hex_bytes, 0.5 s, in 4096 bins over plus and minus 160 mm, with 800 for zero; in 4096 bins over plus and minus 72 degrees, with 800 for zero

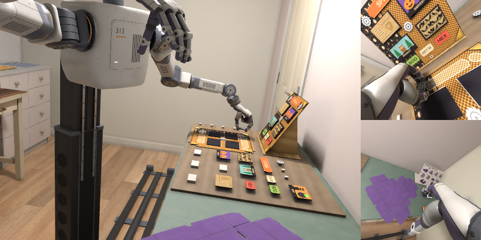R -33 39 669, 0 100 0, 82 0 -57, 96, tips 15 -12 123, 21 106 124, 4 106 125, -13 107 122, -28 104 102. L 384 453 1609, -1 100 0, -99 -1 13, 27, tips 15 -25 125, 24 -68 126, 6 -68 126, -10 -40 65, -21 -39 58. Base. Camera 517, 3 26 96, 99 -10 0

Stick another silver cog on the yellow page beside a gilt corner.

8008008008008008000008008008008008008008008008008008008008008008006B87A69428067FE801BBF800800800800800800800800800800800800800800800800800800
